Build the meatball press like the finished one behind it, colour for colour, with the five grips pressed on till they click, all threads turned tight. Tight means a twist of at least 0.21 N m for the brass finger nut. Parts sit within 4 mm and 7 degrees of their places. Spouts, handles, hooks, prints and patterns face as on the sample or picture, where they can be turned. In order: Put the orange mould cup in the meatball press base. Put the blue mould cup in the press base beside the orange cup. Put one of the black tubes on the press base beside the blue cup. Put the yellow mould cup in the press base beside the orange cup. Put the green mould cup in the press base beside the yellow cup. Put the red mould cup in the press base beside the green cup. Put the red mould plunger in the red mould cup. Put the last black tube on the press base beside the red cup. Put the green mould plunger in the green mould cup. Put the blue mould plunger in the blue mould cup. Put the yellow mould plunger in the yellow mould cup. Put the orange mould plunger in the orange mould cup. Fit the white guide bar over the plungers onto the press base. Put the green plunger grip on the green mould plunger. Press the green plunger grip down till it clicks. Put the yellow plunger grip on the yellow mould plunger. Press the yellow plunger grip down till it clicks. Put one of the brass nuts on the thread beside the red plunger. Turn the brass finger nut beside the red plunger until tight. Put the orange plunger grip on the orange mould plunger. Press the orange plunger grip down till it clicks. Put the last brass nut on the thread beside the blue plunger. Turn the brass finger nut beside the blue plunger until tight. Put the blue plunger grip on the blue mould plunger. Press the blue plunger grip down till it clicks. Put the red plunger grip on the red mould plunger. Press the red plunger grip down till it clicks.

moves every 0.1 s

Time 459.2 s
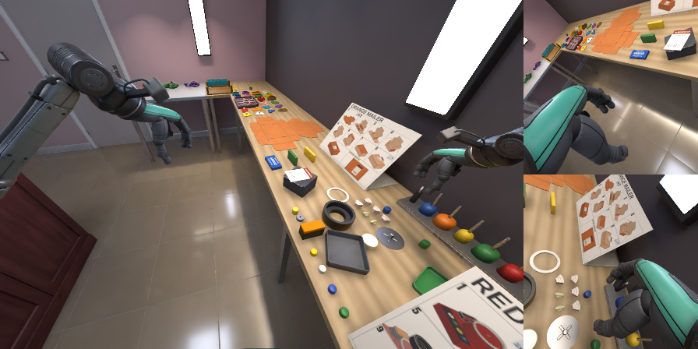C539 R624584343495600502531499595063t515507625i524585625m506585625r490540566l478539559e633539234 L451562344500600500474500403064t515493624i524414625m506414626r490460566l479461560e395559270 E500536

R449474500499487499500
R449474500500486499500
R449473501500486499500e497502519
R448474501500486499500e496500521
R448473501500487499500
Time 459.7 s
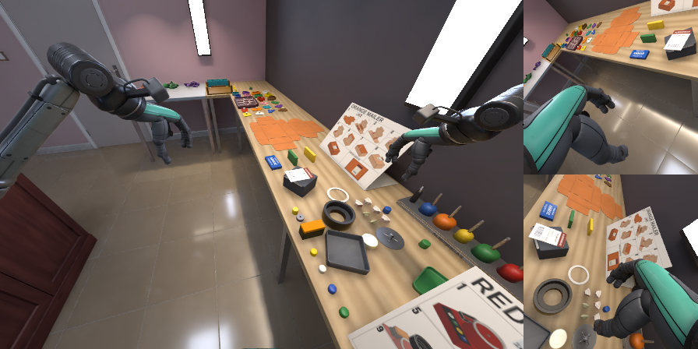C539 R598571344497600501508499600063t515507625i524585625m506585625r490540566l478539559e632540242 L451562344500600500474500403064t515493624i524414625m506414626r490460566l479461560e395559270 E500536

R449474501500487499500
R449474501499486499500
R449474501499486499500
R450474500500487499500
R453476500500488499500
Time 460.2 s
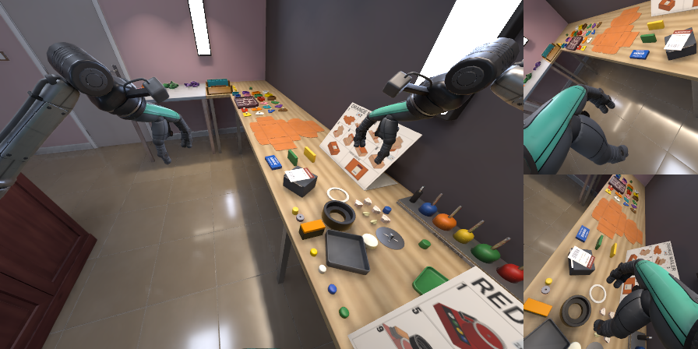C539 R573558344499600500485500599063t515507625i524585625m506585625r490540566l478539559e627540257 L451562344500600500474500403064t515493624i524414625m506414626r490460566l479461560e395559270 E500536

R462480500500490499500
R473486501500493499500
R487493500500496500500
R496498500
hold
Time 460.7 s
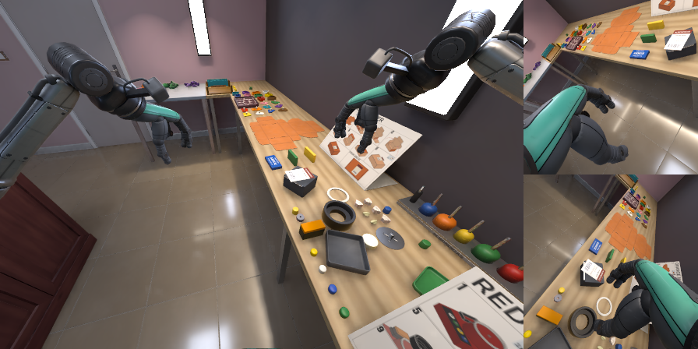C539 R561552344500600500474501597063t515507625i524585625m506585625r490540566l478539559e622539266 L451562344500600500474500403064t515493624i524414625m506414626r490460566l479461560e396559270 E500536

hold
hold
B499500497
B497501489
B493502477
